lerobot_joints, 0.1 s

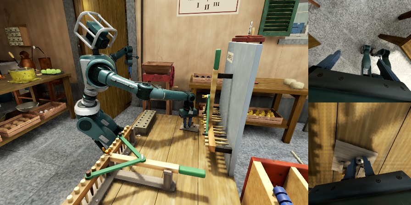R joints 72 43 -83 50 -97 77 -79, 573 -408 20, 0 0 -100, -100 7 0, 22. L joints 92 74 -65 133 110 -109 63, 298 280 278, 0 0 -100, 0 -100 0, 110. Torso joints 335. Base. Camera 93 -1266 571, 26 89 -37, 96 -28 -1
{"right_j1.pos": 71.7, "right_j2.pos": 42.7, "right_j3.pos": -82.9, "right_j4.pos": 50.0, "right_j5.pos": -97.1, "right_j6.pos": 77.1, "right_j7.pos": -78.5, "right_grip.pos": 20, "left_j1.pos": 92.1, "left_j2.pos": 73.8, "left_j3.pos": -64.9, "left_j4.pos": 133.2, "left_j5.pos": 109.9, "left_j6.pos": -109.0, "left_j7.pos": 63.0, "left_grip.pos": 100, "t1.pos": 335.5, "forward.pos": 0.0, "left.pos": 0.0, "turn_left.pos": 0.0}

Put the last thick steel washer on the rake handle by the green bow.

{"right_j1.pos": 71.9, "right_j2.pos": 42.9, "right_j3.pos": -82.9, "right_j4.pos": 50.4, "right_j5.pos": -97.1, "right_j6.pos": 77.4, "right_j7.pos": -78.4, "right_grip.pos": 0, "left_j1.pos": 92.1, "left_j2.pos": 73.8, "left_j3.pos": -64.9, "left_j4.pos": 133.2, "left_j5.pos": 109.9, "left_j6.pos": -109.0, "left_j7.pos": 63.0, "left_grip.pos": 100, "t1.pos": 335.5, "forward.pos": 0.0, "left.pos": 0.0, "turn_left.pos": 0.0}
